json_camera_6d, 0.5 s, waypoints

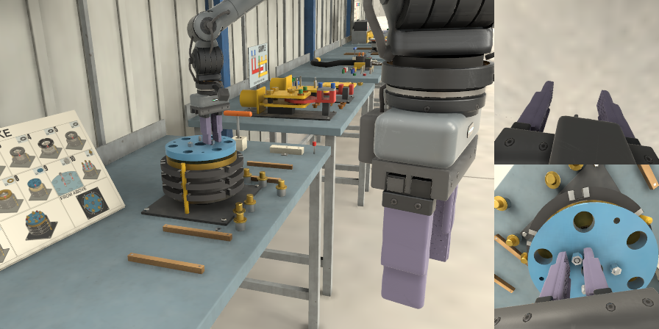R -95 -71 1283, 3 94 33, -78 23 -58, 22. L 131 75 363, 3 95 32, 56 -28 78, 64. Base. Camera 523, -3 -95 -32
{"right": {"position": [-0.095, -0.071, 1.283], "rotation": [0.627, 0.236, -0.742, -0.778, 0.230, -0.585], "gripper": 0.022}, "left": {"position": [0.131, 0.075, 0.363], "rotation": [-0.830, -0.150, 0.537, 0.556, -0.280, 0.782], "gripper": 0.064}, "base": [0.000, 0.000, 0.000]}

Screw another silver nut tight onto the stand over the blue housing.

{"right": {"position": [-0.094, -0.071, 1.283], "rotation": [0.993, 0.002, -0.118, -0.113, 0.323, -0.940], "gripper": 0.021}, "left": {"position": [0.130, 0.075, 0.363], "rotation": [-0.830, -0.150, 0.537, 0.556, -0.280, 0.782], "gripper": 0.064}, "base": [0.000, 0.000, 0.000]}
